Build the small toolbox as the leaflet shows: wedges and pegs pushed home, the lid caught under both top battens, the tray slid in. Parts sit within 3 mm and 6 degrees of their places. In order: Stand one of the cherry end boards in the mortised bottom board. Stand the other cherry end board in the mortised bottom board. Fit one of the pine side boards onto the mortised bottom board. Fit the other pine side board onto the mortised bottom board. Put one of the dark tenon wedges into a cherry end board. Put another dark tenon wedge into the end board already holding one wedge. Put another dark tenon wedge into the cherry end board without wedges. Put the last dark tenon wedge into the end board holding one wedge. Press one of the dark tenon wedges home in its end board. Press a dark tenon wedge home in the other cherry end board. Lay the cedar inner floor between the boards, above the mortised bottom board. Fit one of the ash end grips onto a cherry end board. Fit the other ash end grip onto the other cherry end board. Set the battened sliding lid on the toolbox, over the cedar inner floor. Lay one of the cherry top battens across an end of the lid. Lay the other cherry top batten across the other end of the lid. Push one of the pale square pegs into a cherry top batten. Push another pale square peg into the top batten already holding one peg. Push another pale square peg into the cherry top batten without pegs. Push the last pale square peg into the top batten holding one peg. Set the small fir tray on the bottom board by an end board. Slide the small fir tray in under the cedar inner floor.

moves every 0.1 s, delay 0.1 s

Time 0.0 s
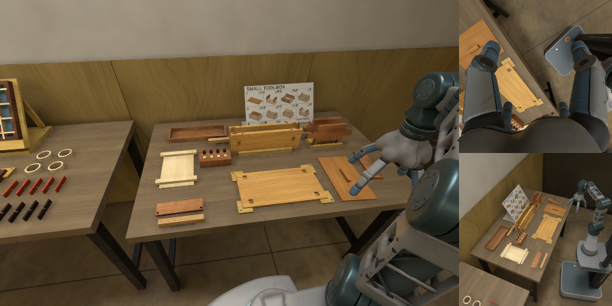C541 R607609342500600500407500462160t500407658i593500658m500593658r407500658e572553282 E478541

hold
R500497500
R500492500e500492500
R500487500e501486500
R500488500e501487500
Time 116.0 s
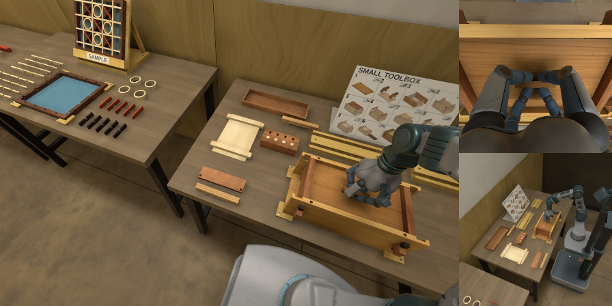C554 R603653318499600500461500592021t500480655i520500656m500520656r481500655e595551256 E522554

R500521500i465499475m502466476r532499478
R500520500i465499475m502466476r532499478
R500519500i465499475m502466476r532499478
R500517500i465499475m502466476r532499478
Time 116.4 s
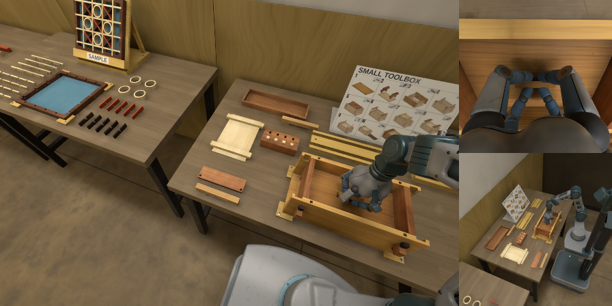C554 R603662318499600500460500592021t500480655i520500656m500520656r481500655e596553261 E522554

R500513500i465499475m502466475r532499478
R500508500i465499475m502466476r532499478
R500503500i465499475m502466476r532499478
Ri465499475m502466475r532499478
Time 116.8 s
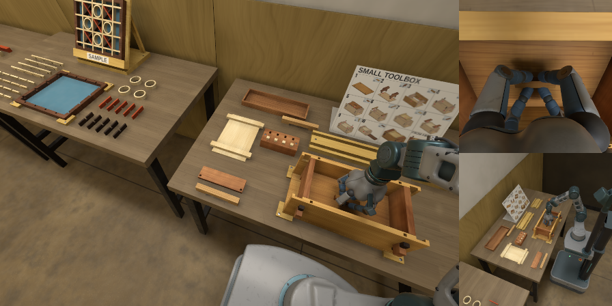C554 R603666318499600500461500592023t500479655i521500656m500521656r480500656e596554264 E522554

Ri465499475m502466475r532499478
Ri465499475m502466475r532499478
Rt500514493i472499483m502473483r525499485
Rt500505498i490500495m501490495r509500496
Rt500499500i501500500m500501500r499500500
Rt500497500i503500500m500503500r497500500
Rt500495500i504500500m500504500r496500500
hold
Ri503500500m500502500r498500500
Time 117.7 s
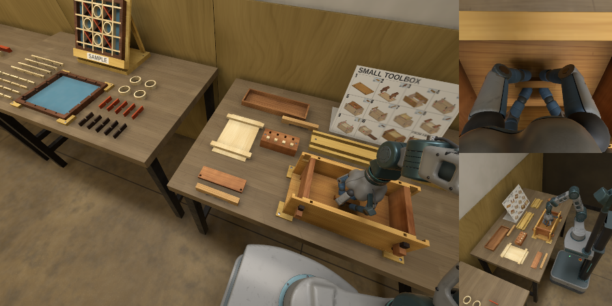C554 R603666318499600500461500592031t500474655i524500656m500524656r476500656e596554264 E522554

Rt500501500m500502500r498500500
Rm500501500
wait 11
R500488500i500500499
R500475500
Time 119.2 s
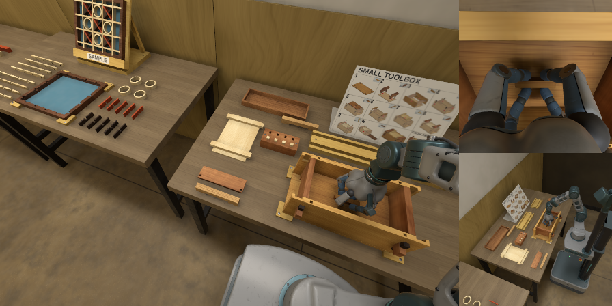C554 R603664317499600500461500592031t500475655i526500656m500525656r475500656e596553262 E522554

R500468500t500498501i502500501m500503501r498500501
R500467500t500496501i504500501m500504501r497500501
R500464500t500496501m500504501r496500501
R497462500500499500500t500492501i508500501m500508501r492500501
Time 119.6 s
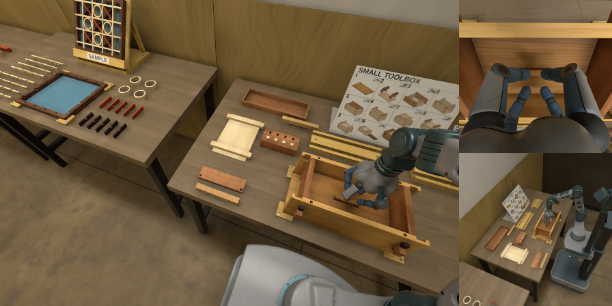C554 R603650318499600500461499592037t500472656i529500657m500528657r472500657e595550255 E522554

R486461501500494500500t500492501i508500501m500508501r491500501
R474463504499489500500
R462478505499485500500
R454494506500482500500
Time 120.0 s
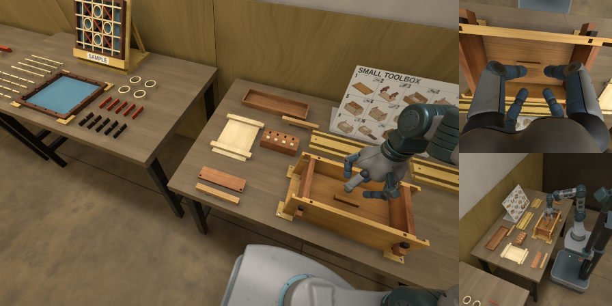C554 R591635319499600500445499584053t500464657i536500658m500536658r464500658e592548250 E522554

R451505505500481500500
R451508505500481500500
R452509506500481501500
R452509506500481501500e488504518
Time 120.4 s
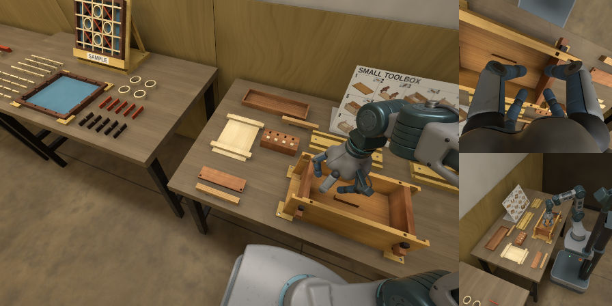C554 R572638321499600500426499567053t500464657i536500658m500536658r463500658e590548255 E522554

R451509505500481500500
R451509504500480500500
R452510506500480501500
R452510506500481501500
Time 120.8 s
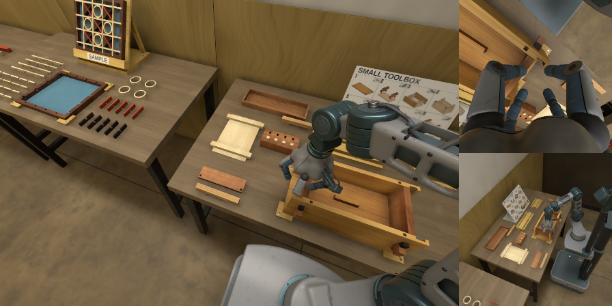C554 R549643323500600500408500540053t500464657i536500658m500536658r463500658e583550264 E522554

R452509505500481500500
R451509506500481500500
R451509506500481501500
R452508505501481501500
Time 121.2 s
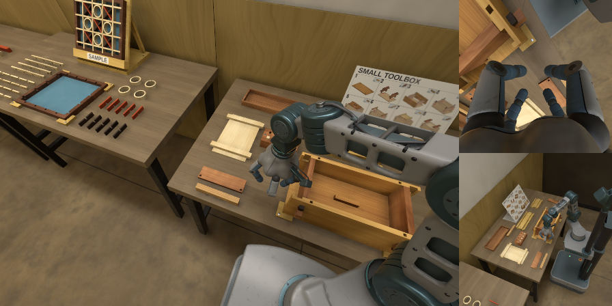C554 R528647326500600499401500512053t500464657i536500658m500536658r463500658e573552276 E522554

R452508505501481500500
R452509506500481500500
R452510506500481501500e469515520
R453510506500481501500
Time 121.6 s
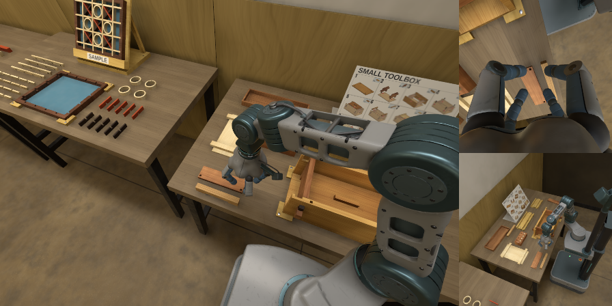C554 R510650328500600499401500487053t500464657i536500658m500536658r463500658e560557285 E522554

R456515504501482501500
R459523505501484500500
R469531503500488500500
R481535502500493501500
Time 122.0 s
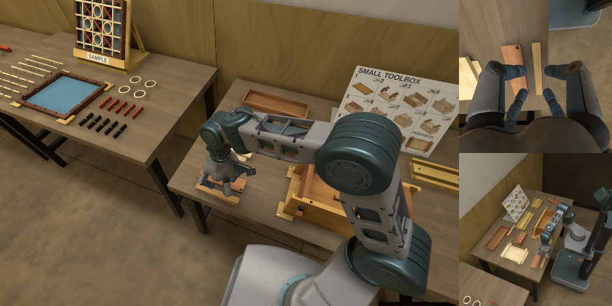C554 R492660330501600499407500464053t500464657i536500658m500536658r463500658e546564293 E522554

R492531501501497501500
R497523501501499501500
R499512500
R501504500
